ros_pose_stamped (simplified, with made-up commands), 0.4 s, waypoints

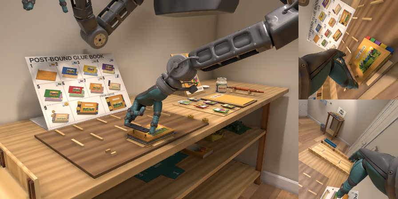R 506 -214 432, 0 0 -100, 100 0 0, 96, tips 15 -12 123, 21 106 124, 4 106 125, -13 107 122. L 378 89 64, 46 3 -89, 6 100 6, 96, tips 20 -5 126, 23 -126 114, 3 -111 125, -10 -40 66. Base. Camera 883 596 333, -71 -67 -24, -69 73 0
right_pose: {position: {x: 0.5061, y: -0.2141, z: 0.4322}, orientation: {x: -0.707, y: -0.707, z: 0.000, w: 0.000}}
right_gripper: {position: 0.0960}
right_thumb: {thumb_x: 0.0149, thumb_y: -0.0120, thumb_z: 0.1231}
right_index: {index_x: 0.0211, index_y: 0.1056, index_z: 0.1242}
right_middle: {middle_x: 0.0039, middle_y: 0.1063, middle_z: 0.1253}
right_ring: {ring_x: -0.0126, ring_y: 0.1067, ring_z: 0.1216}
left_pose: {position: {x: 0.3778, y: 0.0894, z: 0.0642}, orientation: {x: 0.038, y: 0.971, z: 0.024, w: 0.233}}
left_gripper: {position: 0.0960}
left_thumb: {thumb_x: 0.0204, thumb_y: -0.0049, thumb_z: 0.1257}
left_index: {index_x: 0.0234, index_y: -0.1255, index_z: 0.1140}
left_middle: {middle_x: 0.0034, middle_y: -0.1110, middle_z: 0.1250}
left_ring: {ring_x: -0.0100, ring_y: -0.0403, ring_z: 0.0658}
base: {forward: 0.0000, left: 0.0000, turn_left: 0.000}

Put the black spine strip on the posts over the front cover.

right_pose: {position: {x: 0.5061, y: -0.2144, z: 0.4325}, orientation: {x: -0.707, y: -0.707, z: 0.000, w: 0.000}}
left_pose: {position: {x: 0.3693, y: 0.0896, z: 0.0602}, orientation: {x: 0.069, y: 0.968, z: 0.019, w: 0.241}}
left_gripper: {position: 0.0837}
left_thumb: {thumb_x: 0.0199, thumb_y: -0.0105, thumb_z: 0.1260}
left_index: {index_x: 0.0236, index_y: -0.1282, index_z: 0.1118}
left_middle: {middle_x: 0.0037, middle_y: -0.1052, middle_z: 0.1268}
left_ring: {ring_x: -0.0101, ring_y: -0.0402, ring_z: 0.0657}
base: {forward: -0.0003, left: 0.0000, turn_left: 0.000}
